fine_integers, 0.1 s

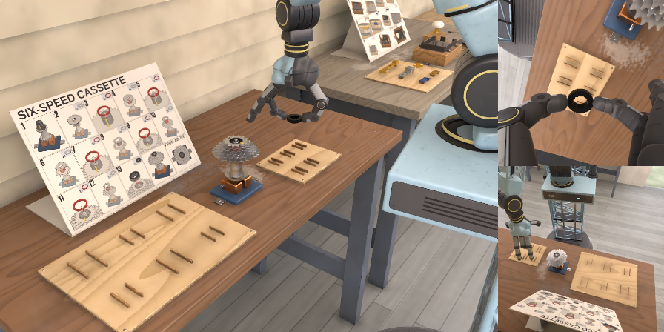R 509 -130 138, -1 -1 -100, 98 19 -1, 36, tips 0 -32 158, 30 111 168, 0 28 160, -30 110 168. Camera 19 995 693, 42 -76 -50, -87 -49 0
50881,-12971,13767,-19920,-24228,189,3631,0,-3176,15784,3034,11060,16768,0,2785,16034,-3035,11034,16755

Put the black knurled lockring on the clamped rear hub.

51636,-10784,15357,-17801,-25732,202,2148,0,-2955,15707,3034,11052,16776,0,2480,15949,-3034,10998,16779
